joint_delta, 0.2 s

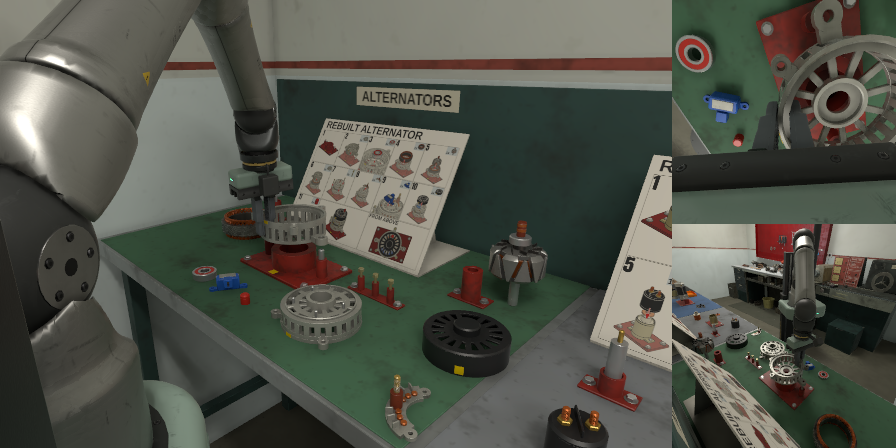R joints 27 47 5 83 -6 47 -34, 603 -252 99, 5 -3 -100, 25 -97 4, 10. Torso joints 546. Base. Camera -272 -118 404, 90 -29 -32, -31 -95 -1

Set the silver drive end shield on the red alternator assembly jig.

R497500497504497493503490 B500500500
